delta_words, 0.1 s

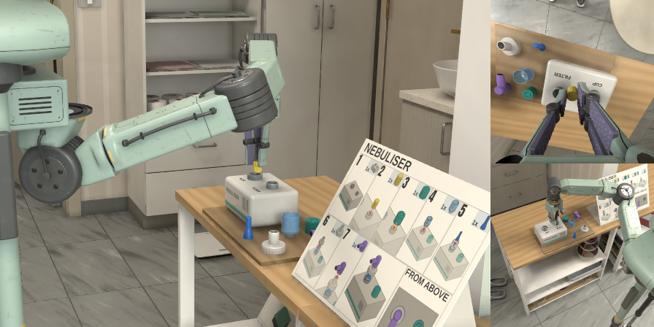R 37 468 1784, 0 100 0, -58 0 81, 18. Camera 624, 0 26 97, 100 -2 0

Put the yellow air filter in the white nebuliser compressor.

R right 27 down 9 near 12 tipaway 0 close 4
